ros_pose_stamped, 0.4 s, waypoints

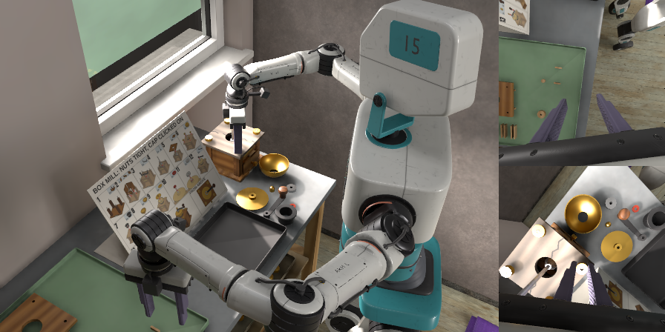R 502 -303 133, 0 0 -100, -28 96 0, 23. L 470 400 227, 0 0 -100, -100 3 0, 64. Base. Camera 137 1009 1215, 18 -74 -65, -97 -24 0
right_pose: {position: {x: 0.5025, y: -0.3029, z: 0.1332}, orientation: {x: 0.139, y: -0.990, z: 0.000, w: 0.000}}
right_gripper: {position: 0.0231}
left_pose: {position: {x: 0.4702, y: 0.3997, z: 0.2273}, orientation: {x: 0.697, y: -0.717, z: 0.000, w: 0.001}}
left_gripper: {position: 0.0639}
base: {forward: 0.0000, left: 0.0000, turn_left: 0.000}

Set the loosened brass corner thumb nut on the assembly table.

right_pose: {position: {x: 0.5025, y: -0.3029, z: 0.1492}, orientation: {x: 0.138, y: -0.990, z: 0.000, w: 0.000}}
right_gripper: {position: 0.0000}
left_pose: {position: {x: 0.4698, y: 0.4002, z: 0.2270}, orientation: {x: 0.697, y: -0.717, z: -0.001, w: 0.001}}
base: {forward: -0.0001, left: 0.0000, turn_left: 0.000}
